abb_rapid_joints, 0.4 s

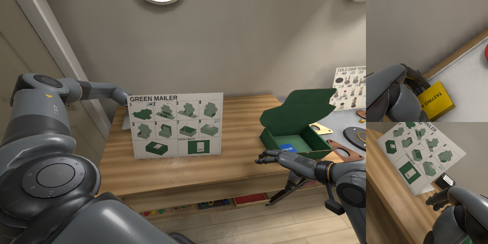R joints 6 40 -12 133 62 -77 -16, 468 -137 927, 6 13 -99, 50 85 14, 96, tips 17 -13 122, 29 106 123, 6 107 125, -18 108 121. L joints 61 84 -101 58 -85 22 -142, 574 624 821, 3 1 -100, -77 -63 -3, 65, tips 17 -6 124, 27 -88 125, 6 -88 125, -16 -88 121. Torso joints 644. Base. Head 29 45. Camera 121 39 1402, 62 34 -70, 48 -88 0
T_ROB_R: MoveAbsJ [6.1,40.2,-11.7,132.7,62.4,-76.6,-16.0], vmax, fine, tool0;
T_ROB_R: g_MoveTo 96.0;
T_ROB_R: Set_thumb [16.8,-13.0,121.8];
T_ROB_R: Set_index [29.1,106.0,123.5];
T_ROB_R: Set_middle [5.6,107.0,124.5];
T_ROB_R: Set_ring [-18.0,107.6,121.3];
T_ROB_L: MoveAbsJ [61.3,84.4,-101.1,58.3,-84.9,21.9,-142.3], vmax, fine, tool0;
T_ROB_L: g_MoveTo 65.4;
T_ROB_L: Set_thumb [16.8,-6.2,123.8];
T_ROB_L: Set_index [27.3,-88.0,124.9];
T_ROB_L: Set_middle [5.6,-88.1,124.6];
T_ROB_L: Set_ring [-16.3,-88.4,120.9];
Set_torso [644.0];
Set_base [0.0,0.0,0.0];
Set_head [28.7,44.8];

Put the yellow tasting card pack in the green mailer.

T_ROB_R: MoveAbsJ [6.2,40.2,-11.8,132.6,62.4,-76.6,-16.0], vmax, fine, tool0;
T_ROB_R: Set_thumb [16.7,-13.0,121.6];
T_ROB_R: Set_index [29.4,105.7,123.5];
T_ROB_R: Set_middle [5.6,107.4,124.4];
T_ROB_R: Set_ring [-18.4,107.5,121.4];
T_ROB_L: MoveAbsJ [60.9,84.0,-101.0,57.9,-84.6,21.8,-142.6], vmax, fine, tool0;
T_ROB_L: g_MoveTo 56.7;
T_ROB_L: Set_thumb [16.8,-10.3,123.8];
T_ROB_L: Set_index [27.3,-84.0,124.9];
T_ROB_L: Set_middle [5.6,-83.1,124.6];
T_ROB_L: Set_ring [-16.3,-83.4,120.9];
